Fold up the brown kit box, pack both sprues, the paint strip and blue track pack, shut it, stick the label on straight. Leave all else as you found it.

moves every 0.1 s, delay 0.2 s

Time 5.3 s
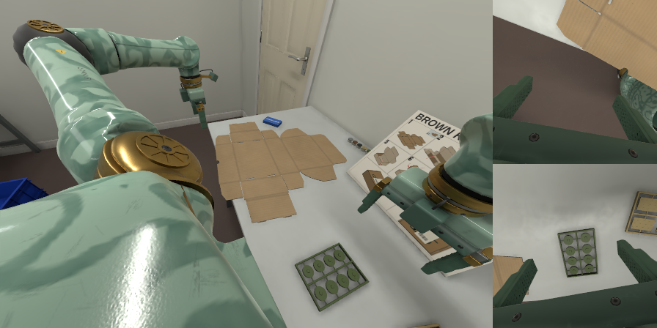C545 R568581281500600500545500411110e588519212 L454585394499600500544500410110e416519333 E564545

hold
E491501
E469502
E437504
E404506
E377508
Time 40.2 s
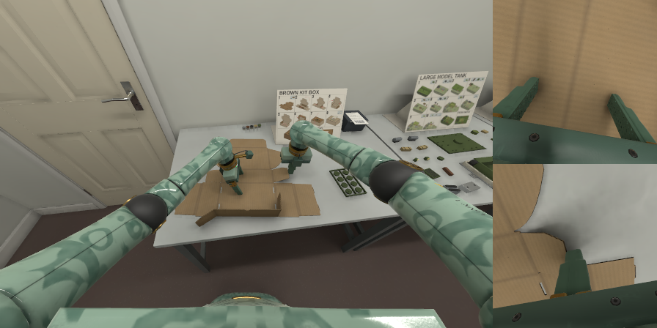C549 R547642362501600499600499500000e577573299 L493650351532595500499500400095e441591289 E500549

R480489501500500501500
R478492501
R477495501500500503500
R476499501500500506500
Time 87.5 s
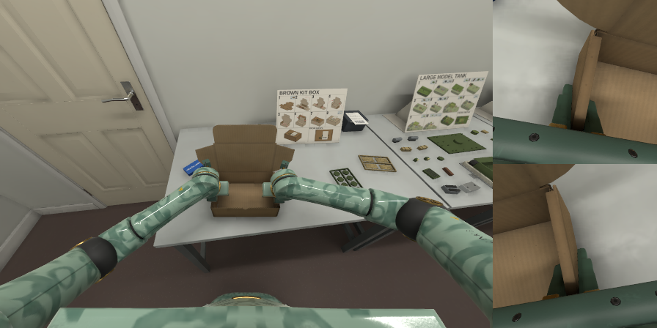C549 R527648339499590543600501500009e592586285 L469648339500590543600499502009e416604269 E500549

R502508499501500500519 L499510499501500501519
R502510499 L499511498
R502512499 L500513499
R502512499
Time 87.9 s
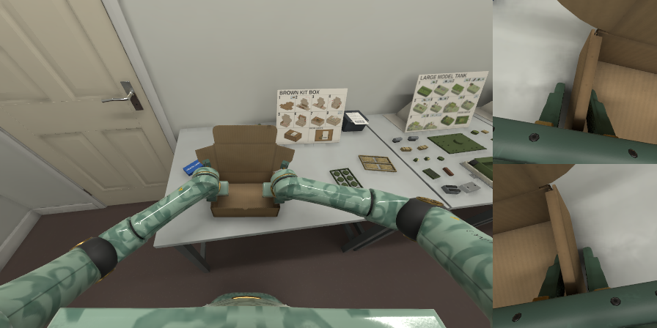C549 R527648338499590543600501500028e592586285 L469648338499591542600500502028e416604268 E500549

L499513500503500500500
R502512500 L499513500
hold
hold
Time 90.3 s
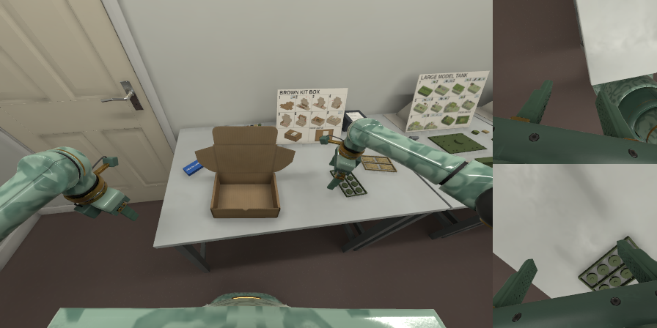C549 R583630348497600503532498595110e614566280 L409616299501600505595501469060e370576237 E500549

L499500499499500501500
hold
hold
R500500500
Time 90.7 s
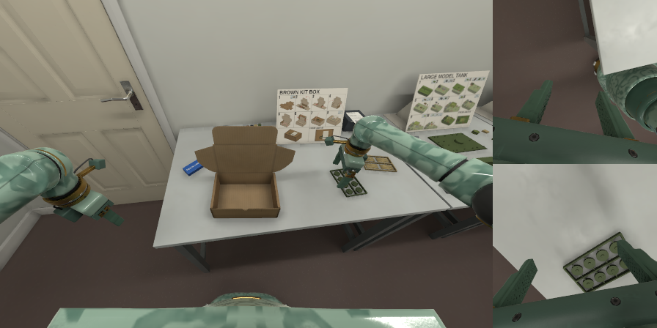C549 R589630349499600501521500598110e613565281 L403615296500600501594500466060e368573233 E500549

hold
hold
L500500499
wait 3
B500498501
B502491502
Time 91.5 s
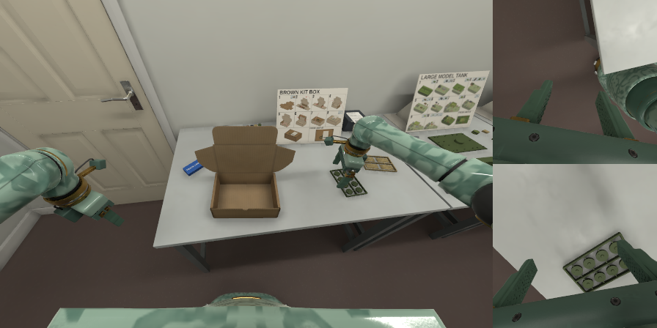C549 R589630349499600501521499598110e613565281 L403615296500600501594501466060e368573233 E500549

L500499499 B504482503
B505473505
B506464507
B508456508
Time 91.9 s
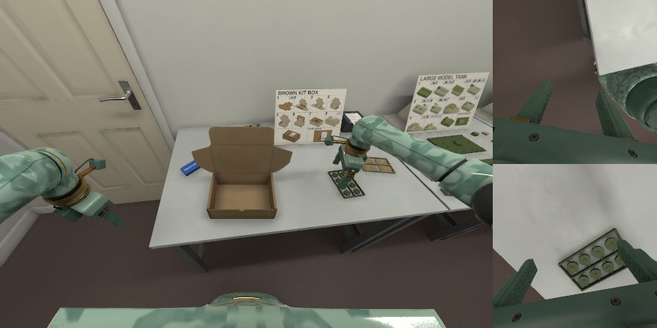C549 R589630349499600501521499598110e612565280 L403616295500600501594500466060e367573233 E500549

B510450509
B511445511
B512440512
B512438512
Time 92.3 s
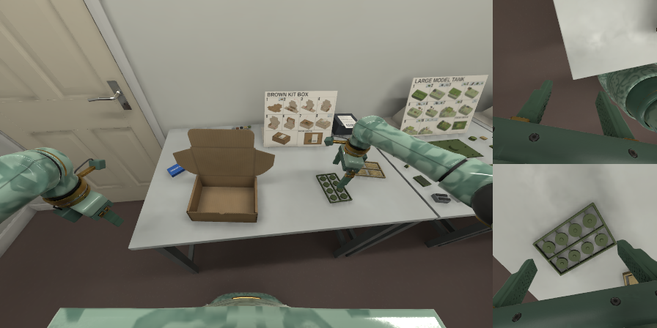C549 R589630349499600501521499598110e611565280 L403616296500600501594500466060e365572233 E500549

B512437512
B513436512
B512439511
B511442511
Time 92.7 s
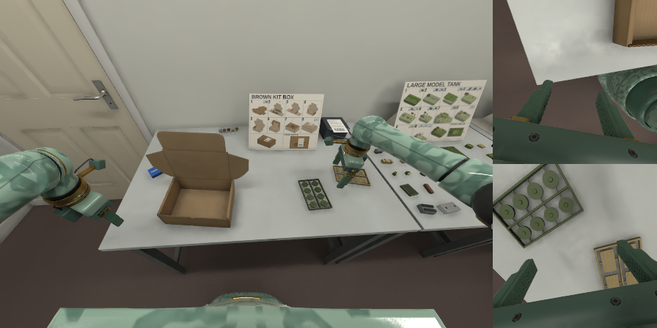C549 R589630349499600501521499598110e613565281 L403615296500600501594501466060e368572233 E500549

B510447510
B509453509
B508459507
B506468506
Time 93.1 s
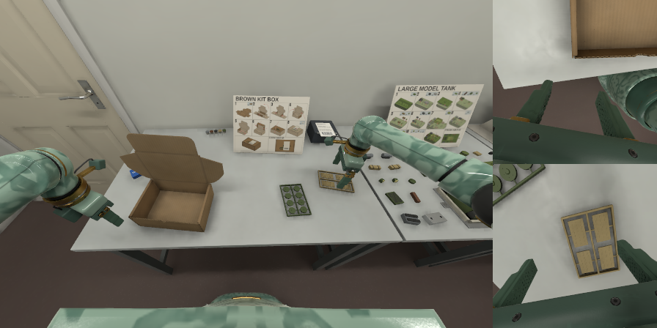C549 R588630349499600501521499598110e610565280 L403615295500600501594501466060e365572233 E500549

B504478504
B503487502
hold
hold
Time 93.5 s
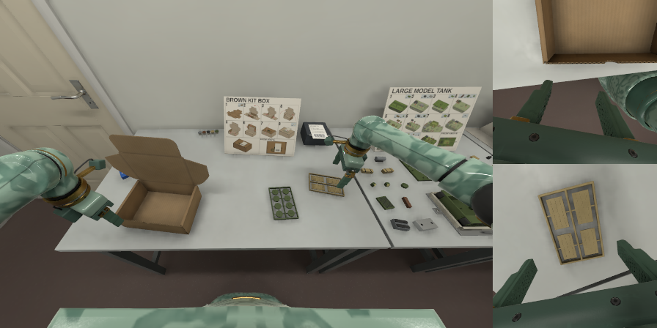C549 R588630349499600501521499598110e612565281 L403615295499600501594501466060e367572233 E500549

hold
hold
hold
hold
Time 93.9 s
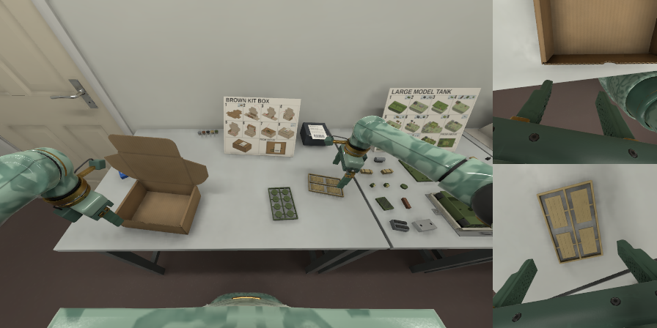C549 R589630349499600501521499598110e613565281 L403615295500600501594501466060e368572233 E500549

hold
R497510501
R494521503499499499500
R495525503
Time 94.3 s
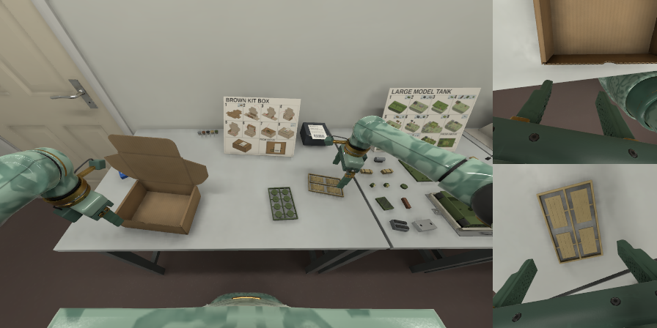C549 R589631349499600501521499598110e613565281 L403615295500600501594501466060e368572233 E500549

R497524502
R499521500
R500517500
R500510500
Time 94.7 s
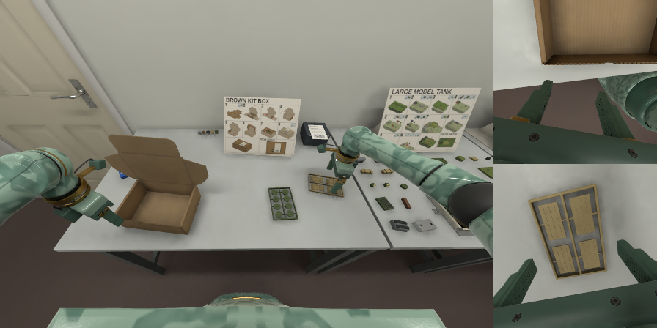C549 R587642350500600499520501598110e609570283 L403615295500600501594501466060e368572233 E500549

hold
hold
hold
hold
hold
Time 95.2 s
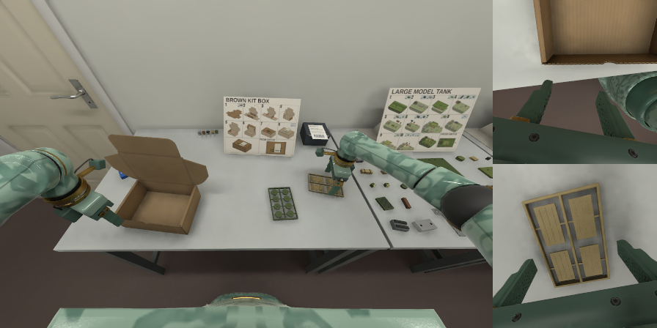C549 R587645350500600500520500598110e607572283 L403615295500600501594501466060e368572233 E500549

hold
R501499500
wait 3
R496501498500501500500
R492502498
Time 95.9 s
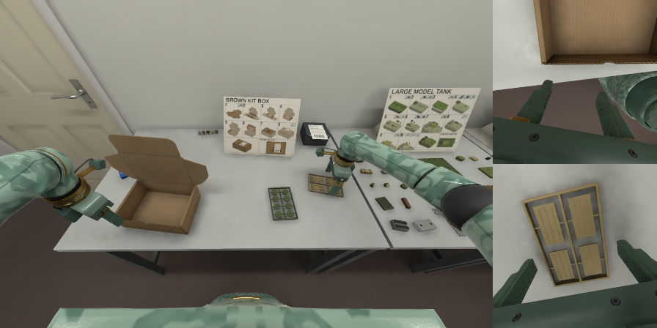C549 R587645351500600500520500598110e607572283 L403615295500600501594501466060e368572233 E500549

R494504498500501500500
R498506499500501500497
R500508500
R500508500500500500497
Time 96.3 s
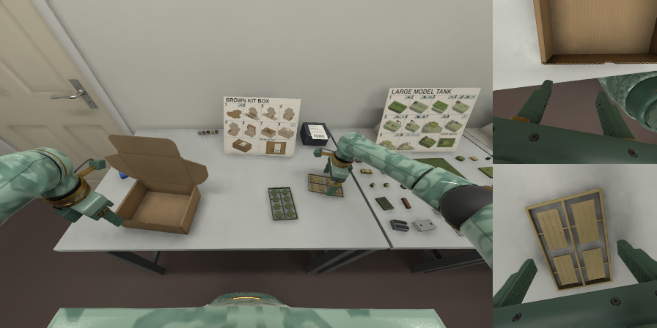C549 R585646350500600500522500598110e606573283 L403615295500600501594501466060e368572233 E500549

R500506499
R500503499
hold
hold
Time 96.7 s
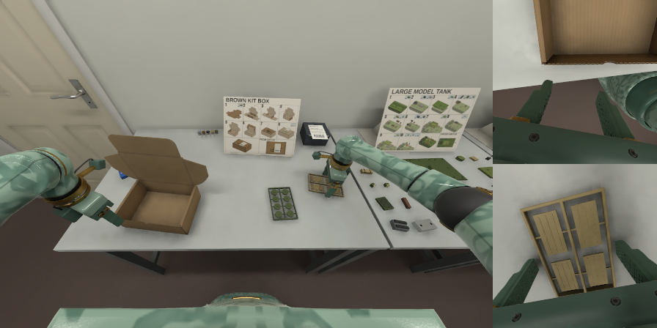C549 R585649350500600500522500598106e605574283 L403615295500600501594501466060e368572233 E500549

R500500500500500500495
hold
R500499500500500500495
hold
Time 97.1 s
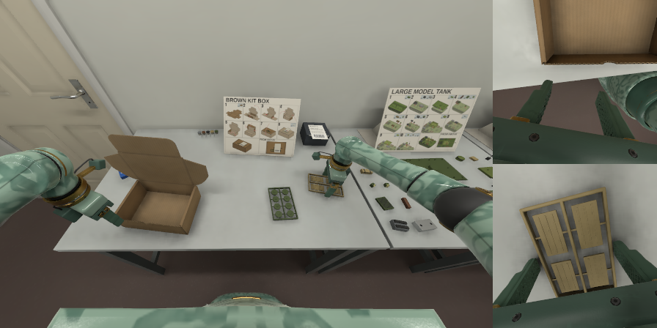C549 R585650350500600500522500598101e605575283 L403615295500600501594501466060e368572233 E500549

R500499500500500500495
hold
R500500499500500500495
hold
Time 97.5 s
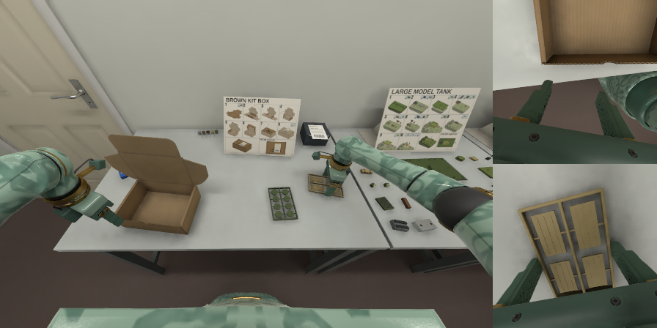C549 R585650350500600500522500598093e605575283 L403615295500600501594501466060e368572233 E500549

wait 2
R500489500
R500478500
R500468500
R500461500
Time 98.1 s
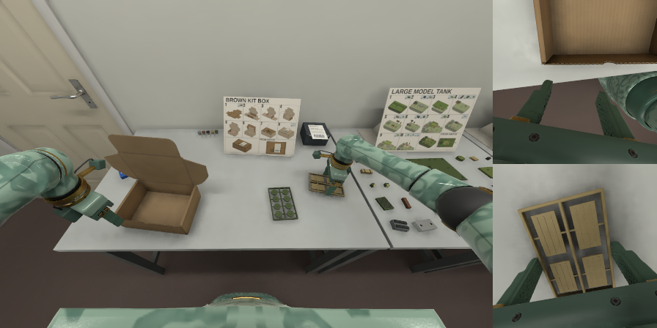C549 R585648350500600500522500598093e606574283 L403615295500600501594501466060e368572233 E500549

R500454500
R500451500
R500455500
R500462500
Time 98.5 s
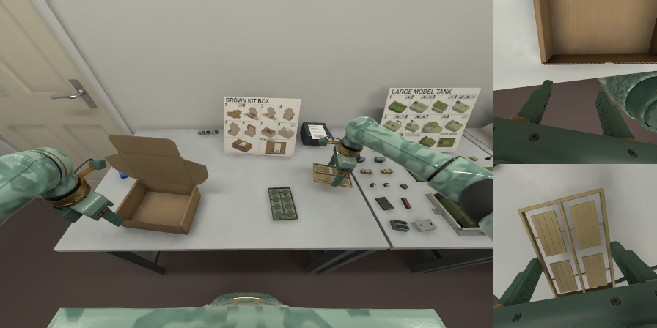C549 R585629350500600500522500598093e611567283 L403615295500600501594501466060e368572233 E500549

R499478500
R500492500
hold
hold
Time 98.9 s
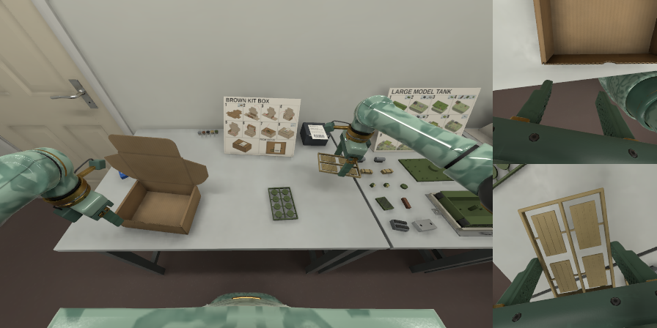C549 R585616350500600500522500598093e613560283 L403615295500600501594501466060e368572233 E500549

B500501500
B499505499
B498512498
B497518497
B495524496
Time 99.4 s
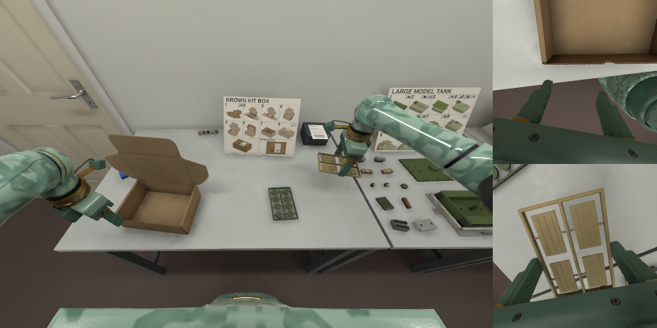C549 R584616350500600500522500598093e612560283 L403615295500600501594501466060e368572233 E500549

B494529495
B494534494
B493539493
B492543493
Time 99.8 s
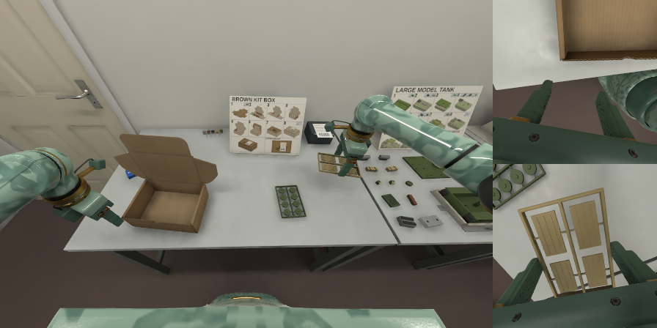C549 R585616350500600500522500598093e613560283 L403615295500600501594501466060e368572233 E500549

B491547493
B491548492
B491550491
B491551491
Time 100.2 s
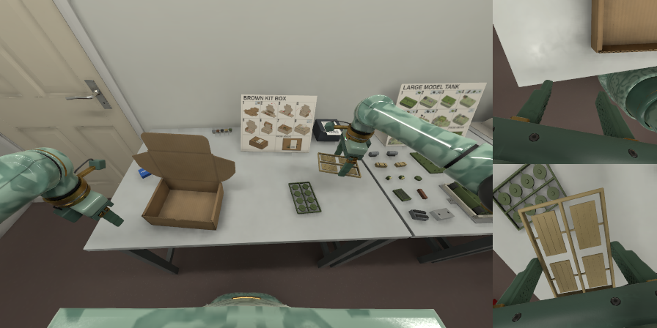C549 R585616350500600500522500598093e613560283 L403615295500600501594501466060e368572233 E500549

B491551492
B491550492
B491548492
B492546492
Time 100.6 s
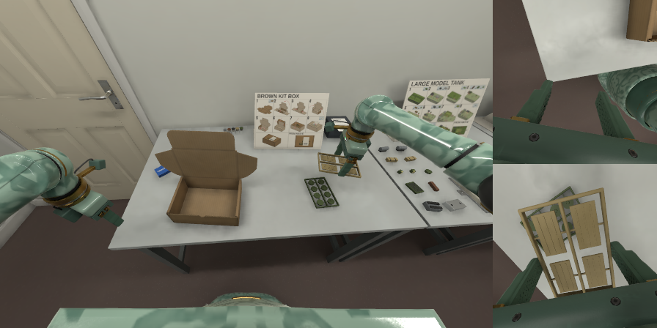C549 R585616350500600500522500598093e613560283 L403615295500600501594501466060e368572233 E500549

B492544492
B492540493
B493535494
B495530495
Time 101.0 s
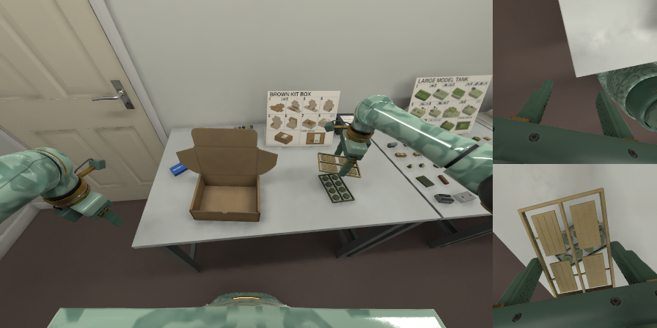C549 R585616350500600500522500598093e613560283 L403615295500600501594501466060e368572233 E500549

B496525496
B496520497
B497513498
B499506499
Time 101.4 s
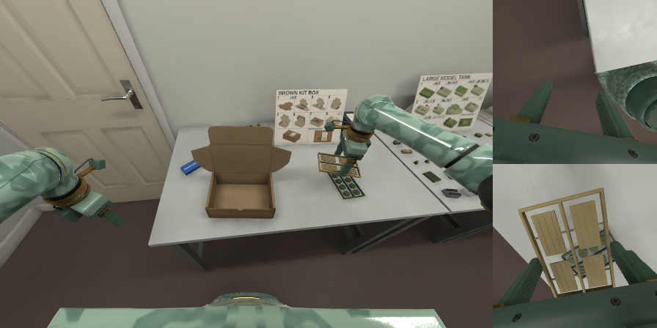C549 R585616350500600500522500598093e613560283 L403615295500600501594501466060e368572233 E500549

hold
hold
hold
hold
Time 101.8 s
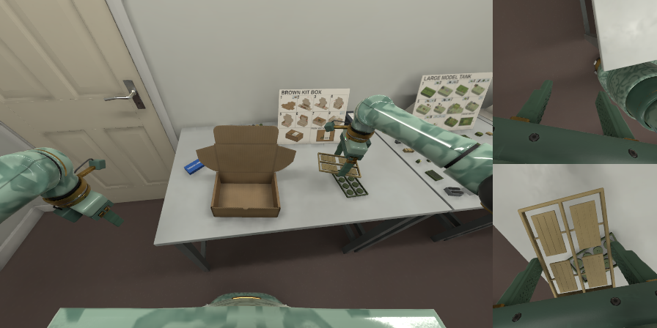C549 R585616350500600500522500598093e613560283 L403615295500600501594501466060e368573233 E500549

hold
hold
R482501489500498500500
R462502477500497500500
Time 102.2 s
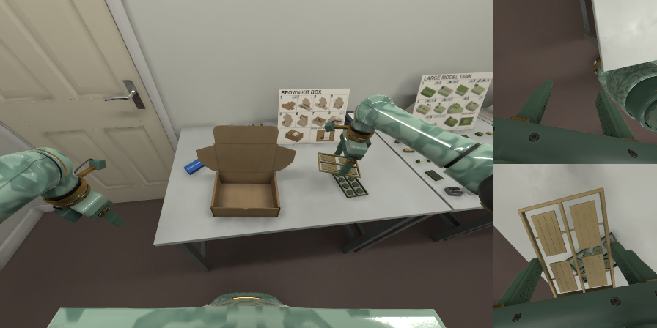C549 R585616350500600500522500598093e613560283 L403615295500600501594501466060e368572233 E500549

R452503471500496500500
R448504469499496501500
R447504469499496501500
R447503470499496501500
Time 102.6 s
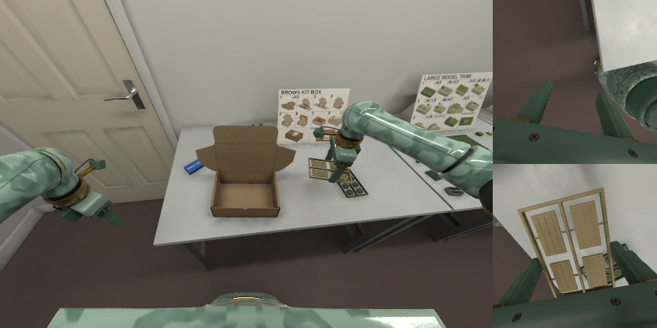C549 R572617342501600500518499598093e613561283 L403615295500600501594501466060e368572233 E500549

R445502478499495500500
R443502489500495500500
R441502498500496501500
R440500503500496501500
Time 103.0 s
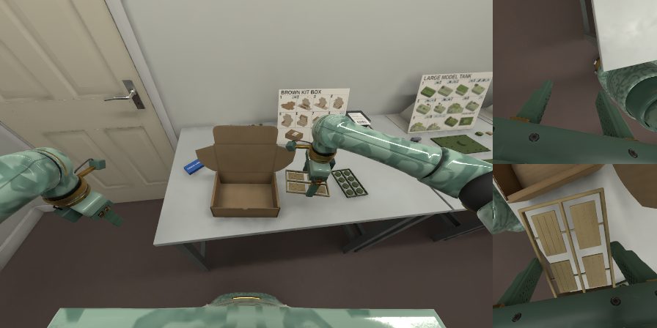C549 R548619331501600500512500599093e607563288 L403615296500600501594501466060e368572233 E500549

R440500505500496500500
R440500505501495500500
R443502505501496501500
R448504505501496501500
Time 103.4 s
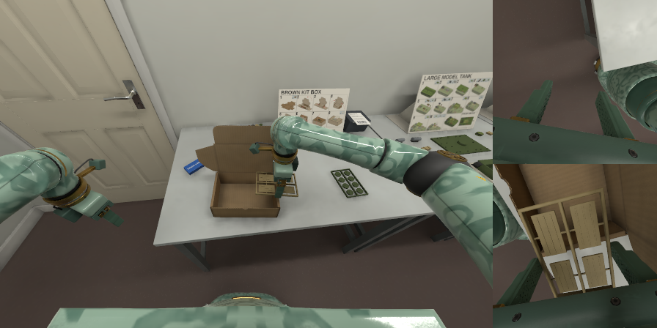C549 R522619331501600499506501600093e586564299 L403615295500600501594501466060e368572233 E500549

R463511503
R480516501e480514497
R492512500
hold
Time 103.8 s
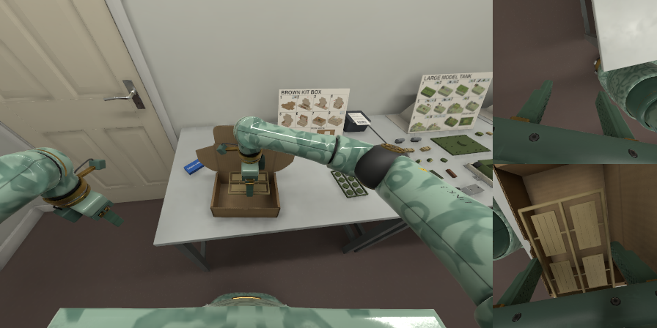C549 R501622332501600500500500600093e567566303 L403615295500600501594501466060e368572233 E500549

hold
R501499500500499500500
hold
hold
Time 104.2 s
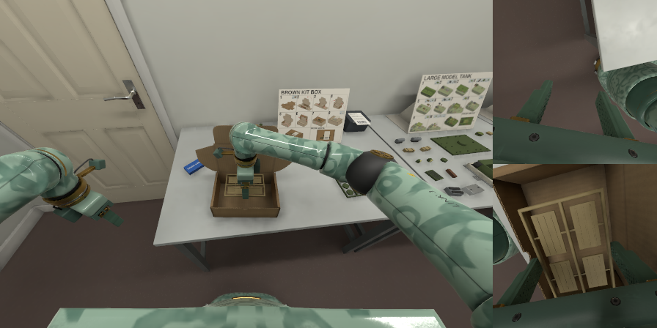C549 R498625333500600500500500600093e564569302 L403615295500600501594501466060e368572233 E500549

R500514498500501500500
R500529497
R500537497
R500538499
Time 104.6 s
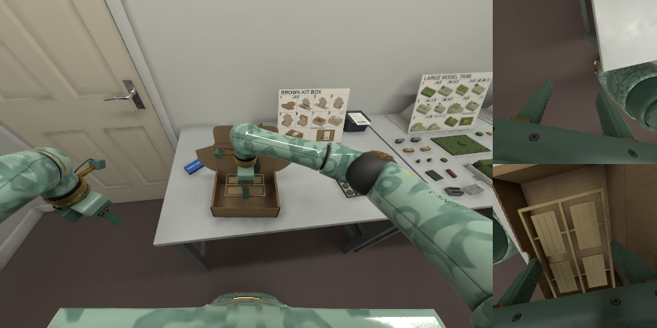C549 R498627332500600500500500600093e564570301 L403615295500600501594501466060e368572233 E500549

R500534499
R500528499
R500518500
R500510499
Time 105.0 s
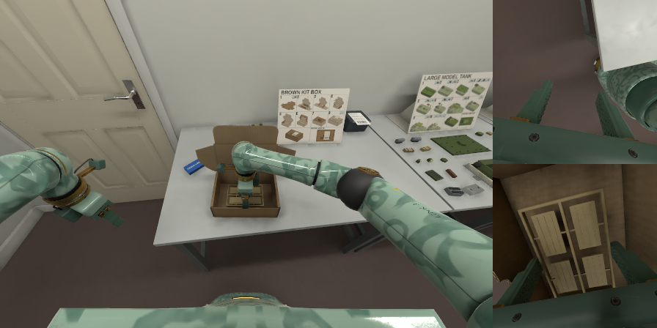C549 R498644332500600499500501600093e561579297 L403615295500600501594501466060e368572233 E500549

R500504499
R500502500
R500501500
hold
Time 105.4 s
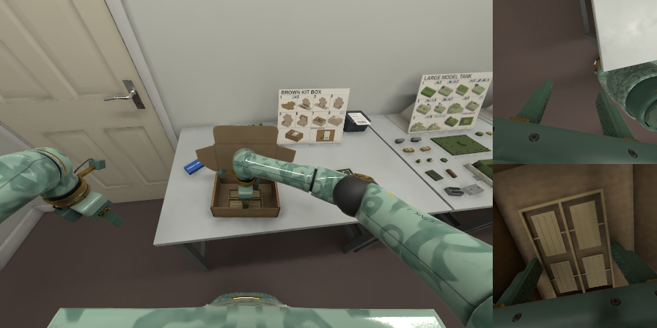C549 R498649332500600500500500600093e560581296 L403615295500600501594501466060e368572233 E500549

hold
R500500500
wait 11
R500499500500500500510
R500498500500500500507
R500493499500500500508
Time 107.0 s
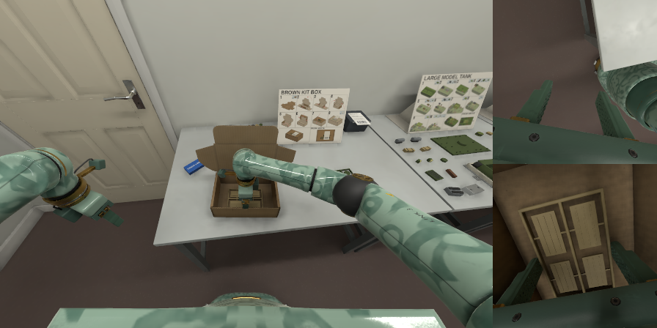C549 R498649332500600500500500600093e560581296 L403615295500600501594501466060e368572233 E500549

R500478499
R500463500
R501453500
R504450500500501500500
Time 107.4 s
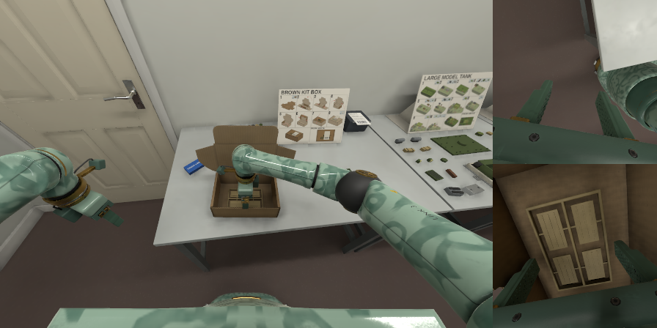C549 R498642332500600500500500600103e561579297 L403615295500600501594501466060e368572233 E500549

R517459498500505501500
R532472495500510501500
R547485492501514501500
R557494491501517501503
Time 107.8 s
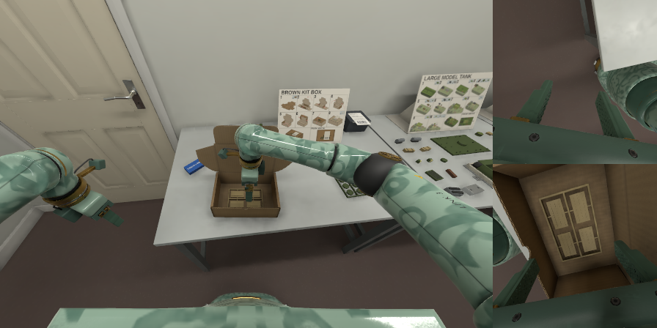C549 R503624331499600501505499600103e568570301 L403615295500600501594500466060e368572233 E500549

R561498490500518502500
R560498490500519502500
R562498490501519501500
R561498490501519501500
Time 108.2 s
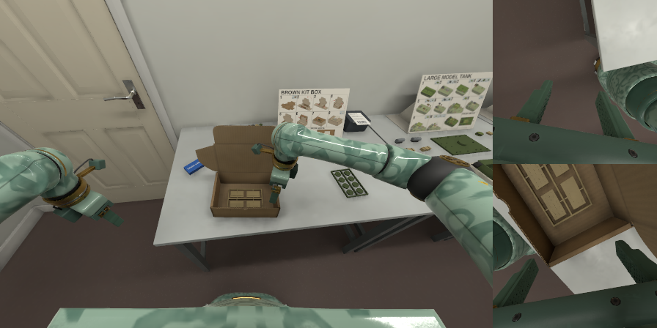C549 R527621328497600504530498595106e592566296 L403615295500600501594500466060e368572233 E500549

R561498490501518502500
R562498490501518502500
R561498491501519501500
R560498491501519501500
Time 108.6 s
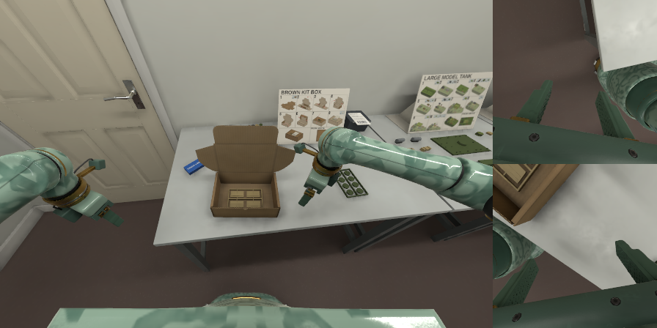C549 R554620324495600507556497583106e614563281 L403615295500600501594500466060e368572233 E500549

R560497491501518502500
R559499493501518502500
R555503501501518501500
R549508513501518501503
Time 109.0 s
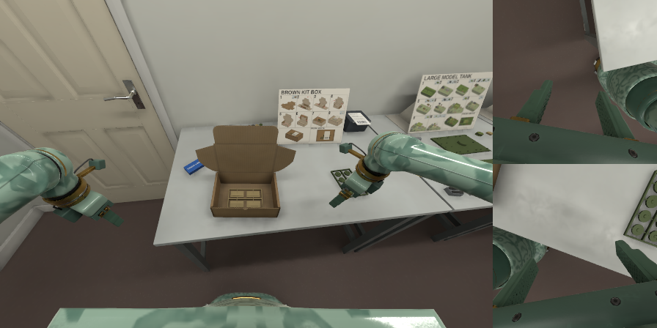C549 R581619320494599511577498564106e629556262 L403615295500600501594500466060e368573233 E500549

R541515528502518501500
R536522540502519501500
R534525545502518501500
R531525543502517501500
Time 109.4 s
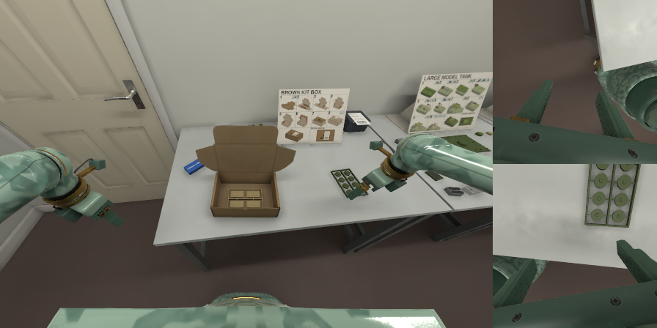C549 R601624329495599514592499540109e633554255 L403615295500600501594501466060e368572233 E500549

R523527533502513501500
R514531522502509500500
R506530510
R501526503
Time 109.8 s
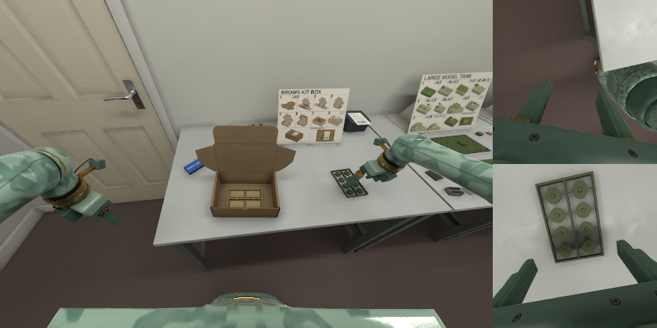C549 R613636345496599516598501518109e626562266 L403615295500600501594501466060e368572233 E500549

R499514501
R499504500
hold
hold
